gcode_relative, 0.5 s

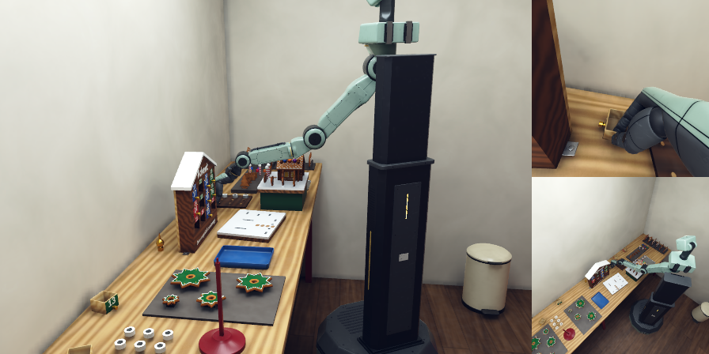R 317 717 891, -23 25 -94, 73 68 0, 0, tips 19 44 149, 23 60 150, 8 52 79, -13 49 71. Base. Camera -1707 1130 1611, 91 -31 -28, -33 -94 -2

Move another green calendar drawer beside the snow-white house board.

G91 G1 X-11.6 Y-12.1 Z45.7 A0.0 B-0.4 C2.8 S0.0
M100 (thumb) 1.0 0.2 -0.1
M100 (index) -0.3 1.0 0.8
M100 (middle) 0.0 2.4 -3.5
M100 (ring) 0.0 2.5 -2.9
